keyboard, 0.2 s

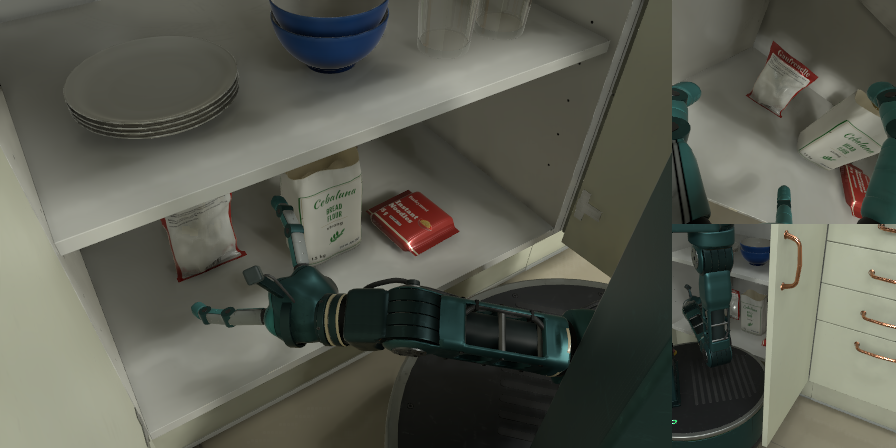R -107 591 520, -53 32 79, 82 -5 57, 148, tips 0 -98 144, 85 49 144, -85 49 143. Camera 739, -1 69 72, 100 2 0

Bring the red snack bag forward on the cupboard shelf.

> a18 r1 w17 k6 e4 j4
